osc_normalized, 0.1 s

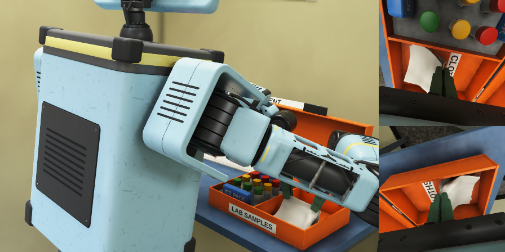R 471 -199 84, 6 33 -94, -100 1 -6, 2. L 473 -101 84, 6 -15 -99, 100 0 6, 3. Base. Camera -537 -803 636, 64 72 -28, 75 -66 2

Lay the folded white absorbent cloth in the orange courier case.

[0.036, 0.000, -0.032, -0.005, 0.010, -0.001, 0.98, 0.035, 0.001, -0.029, -0.006, 0.015, -0.006, 0.97, 0.000, 0.000, 0.000]
